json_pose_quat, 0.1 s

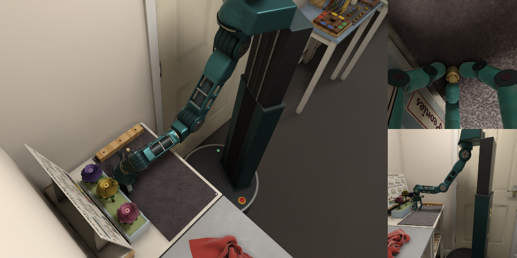R 551 148 20, 0 0 -100, -87 49 0, 22, tips 0 -19 153, 17 10 152, -17 10 152. Base. Camera 535 765 1249, -23 -53 -81, -94 34 5
{"arm": {"position": [0.551, 0.148, 0.020], "rotation": [0.002, 0.504, -0.864, 0.001], "gripper": 0.022, "thumb": [0.000, -0.019, 0.153], "index": [0.017, 0.010, 0.152], "middle": [-0.017, 0.010, 0.152]}, "base": [0.000, 0.000, 0.000]}

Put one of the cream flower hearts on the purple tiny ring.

{"arm": {"rotation": [-0.001, 0.504, -0.864, -0.002], "gripper": 0.015, "thumb": [0.000, -0.013, 0.152], "index": [0.013, 0.008, 0.152], "middle": [-0.013, 0.008, 0.152]}}
